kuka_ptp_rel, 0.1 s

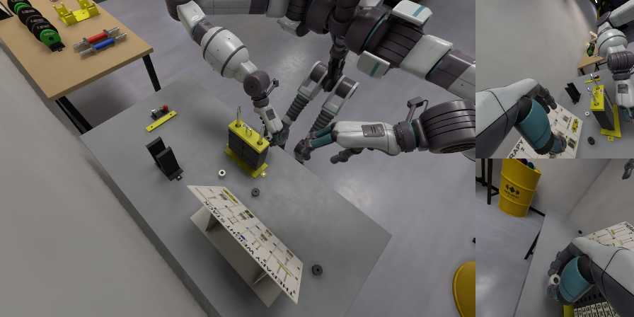R joints 122 43 -116 136 56 -38 32, 459 22 87, 1 0 -100, 27 96 0, 20, tips 21 36 153, 34 72 155, 9 79 154. L joints 149 83 -107 124 114 -46 -15, 596 265 386, 18 -24 -95, -58 76 -30, 66, tips 22 -15 153, 30 -101 154, 5 -102 155. Torso joints 438. Base. Camera 983 300 881, -38 -33 -87, -70 72 3

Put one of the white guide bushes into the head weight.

R: PTP_REL {A1 2.40, A2 0.06, A3 0.91, A4 0.03, A5 4.13, A6 -0.19, A7 -1.53}
R: GRIP(4.8)
